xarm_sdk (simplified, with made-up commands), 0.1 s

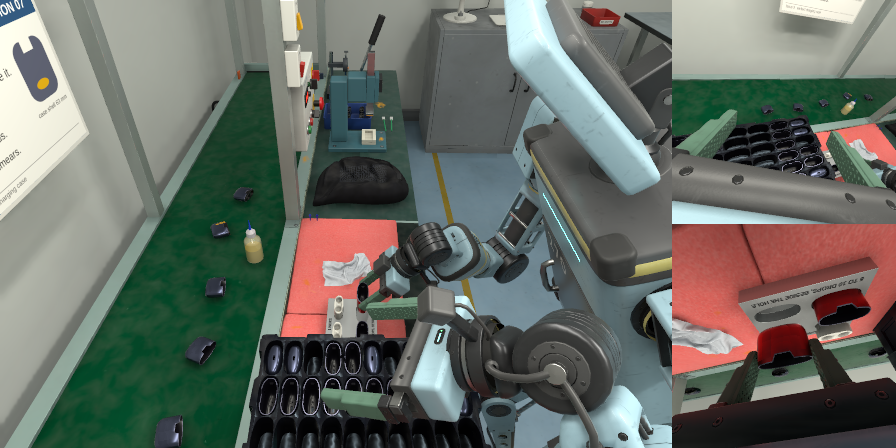R 460 -126 91, 64 -1 -77, 1 100 0, 61. L 478 277 452, 80 -34 -50, -38 -92 1, 110. Base. Camera 482 557 864, 5 -77 -64, -100 -5 -2
right.set_servo_cartesian([459.8, -125.8, 90.7, 179.8, 39.6, 179.1])
right.set_gripper_position(468)
left.set_servo_cartesian([477.7, 276.9, 452.4, 178.7, -60.1, -21.4])
left.set_gripper_position(850)
base.move(0.0, 0.0, 0.0)

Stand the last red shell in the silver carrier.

right.set_servo_cartesian([460.2, -125.7, 87.0, 180.0, 39.6, 179.5])
right.set_gripper_position(445)
base.move(-0.1, -0.2, 0.0)
